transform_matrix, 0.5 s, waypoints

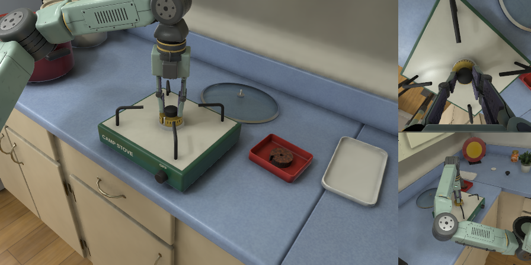R 681 -108 122, 0 0 -100, 65 -76 0, 32. Base. Camera 197 -583 575, 62 49 -62, 65 -76 6
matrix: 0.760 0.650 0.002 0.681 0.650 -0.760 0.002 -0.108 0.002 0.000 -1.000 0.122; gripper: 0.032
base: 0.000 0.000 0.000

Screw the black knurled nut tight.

matrix: 0.915 -0.403 0.003 0.681 -0.403 -0.915 -0.001 -0.108 0.003 -0.001 -1.000 0.122; gripper: 0.001
base: -0.001 0.000 0.000
